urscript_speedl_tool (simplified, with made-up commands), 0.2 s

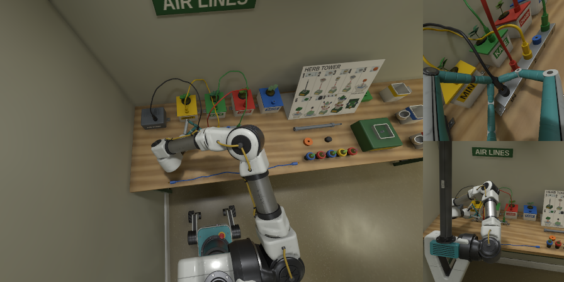R -67 788 399, 39 42 82, 24 81 -53, 9, tips 0 -9 165, 12 10 169, -8 -2 164. Base. Camera 849, 0 93 36, 100 0 0

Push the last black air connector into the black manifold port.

speedl(in_tool([-0.004, 0.006, -0.004, 0.02, -0.02, -0.05]), a=5)
rq_move(255)
set_thumb([0.000, 0.000, 0.000])
set_index([0.000, 0.000, 0.000])
set_middle([0.000, 0.000, 0.000])
set_base([0.000, 0.000, 0.00])
